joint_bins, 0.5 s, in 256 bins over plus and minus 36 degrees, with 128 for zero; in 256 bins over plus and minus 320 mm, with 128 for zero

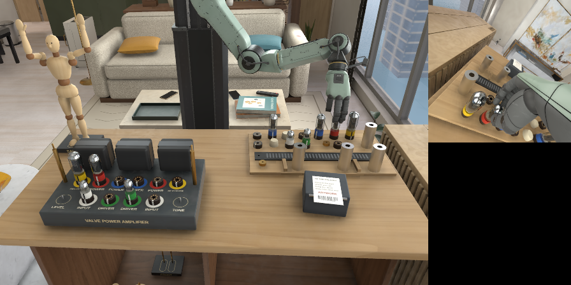R joints -72 32 78 -38 -102 72, 383 551 105, 0 0 -100, 98 -18 0, 21, tips 19 35 148, 31 75 150, 8 77 149, -13 48 74. Torso joints 660. Base. Camera 1511 185 703, -84 -7 -53, -6 100 -4

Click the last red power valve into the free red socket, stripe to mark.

139 130 167 130 108 88 13 128 131 126 128 127 127 128 126 127 128 129 126 128 128 128 128
